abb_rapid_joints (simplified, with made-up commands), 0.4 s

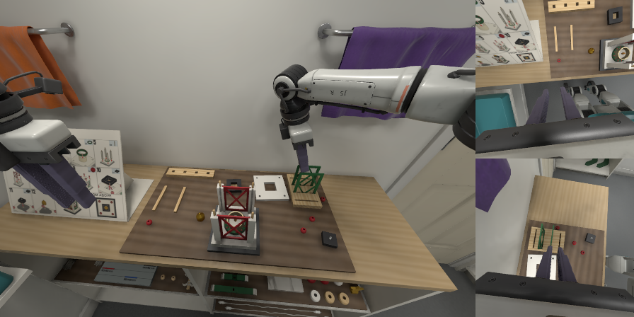R joints 106 13 -111 65 -81 97 -41, 558 -170 1021, -1 -34 -94, -100 1 0, 14. L joints 114 78 -89 122 -72 108 -129, 333 343 1096, 0 0 -100, 6 -100 0, 31. Torso joints 397. Base. Head 4 40. Camera 155 6 1376, 76 6 -64, 8 -100 0
T_ROB_R: MoveAbsJ [106.1,12.7,-110.8,65.4,-81.4,96.9,-41.4], v10, fine, tool0;
T_ROB_R: g_MoveTo 14.1;
T_ROB_L: MoveAbsJ [114.5,77.7,-89.2,122.2,-71.6,107.9,-129.1], v10, fine, tool0;
T_ROB_L: g_MoveTo 30.6;
Set_torso [397.2];
Set_base [0.0,0.0,0.0];
Set_head [4.4,40.1];

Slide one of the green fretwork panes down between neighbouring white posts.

T_ROB_R: MoveAbsJ [105.1,14.7,-111.6,64.0,-82.9,95.6,-44.5], v80, fine, tool0;
T_ROB_L: MoveAbsJ [114.5,77.7,-89.2,122.2,-71.6,108.0,-129.1], v10, fine, tool0;
Set_head [4.5,40.1];
